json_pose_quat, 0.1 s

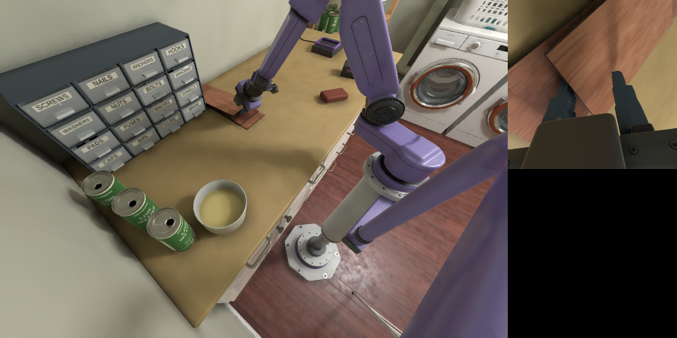R 551 121 39, 63 -8 -78, 77 -10 63, 43. Camera 35 493 501, 44 -38 -82, -65 -76 0
{"arm": {"position": [0.551, 0.121, 0.039], "rotation": [0.253, 0.708, 0.622, 0.220], "gripper": 0.043}}

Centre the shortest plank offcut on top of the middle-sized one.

{"arm": {"position": [0.546, 0.123, 0.039], "rotation": [0.213, 0.719, 0.635, 0.187], "gripper": 0.042}}
